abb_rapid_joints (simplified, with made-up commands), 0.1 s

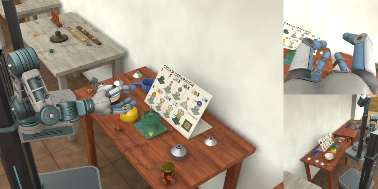R joints 124 -60 13 137 -80 -9 50, 390 -258 414, 97 23 -7, 20 -92 -33, 40, tips 0 -28 157, 59 0 160, 0 31 160, -16 0 157. Torso joints 553. Base. Camera 197 -1358 1216, 18 80 -58, 98 -22 0
MoveAbsJ [123.9,-59.9,12.9,137.2,-79.9,-8.8,50.3], v10, fine, tool0;
g_MoveTo 40.3;
Set_thumb [0.0,-28.4,157.3];
Set_index [59.4,0.0,160.0];
Set_middle [0.0,30.9,160.1];
Set_ring [-16.3,0.0,156.9];
Set_torso [553.2];
Set_base [0.0,0.0,0.0];

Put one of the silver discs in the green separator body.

MoveAbsJ [119.7,-58.1,15.8,132.5,-76.9,-6.8,51.6], v200, fine, tool0;
g_MoveTo 35.2;
Set_thumb [0.0,-28.1,157.3];
Set_index [53.3,0.0,158.0];
Set_middle [0.0,26.5,157.6];
Set_ring [0.2,0.0,147.3];
